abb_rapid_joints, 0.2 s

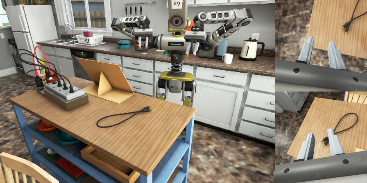R joints 137 49 -107 120 -99 63 62, 486 -137 1279, 76 20 -61, 25 -97 0, 29. L joints 144 42 -116 113 -77 66 52, 462 137 1245, 54 -14 -83, -25 -97 0, 31. Torso joints 479. Base. Camera 1512 201 1471, -85 -32 -41, -34 94 -3
T_ROB_R: MoveAbsJ [137.1,49.4,-107.2,119.6,-99.1,63.0,62.4], vmax, fine, tool0;
T_ROB_R: g_MoveTo 28.7;
T_ROB_L: MoveAbsJ [143.6,42.2,-116.4,112.9,-76.7,66.1,52.5], vmax, fine, tool0;
T_ROB_L: g_MoveTo 30.7;
Set_torso [479.2];
Set_base [0.0,0.0,0.0];

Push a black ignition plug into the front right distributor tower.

T_ROB_R: MoveAbsJ [137.2,49.4,-107.2,119.8,-99.1,63.1,62.5], vmax, fine, tool0;
T_ROB_L: MoveAbsJ [143.8,42.3,-116.3,113.2,-76.7,66.1,52.7], vmax, fine, tool0;
Set_base [45.5,-1.9,-3.8];
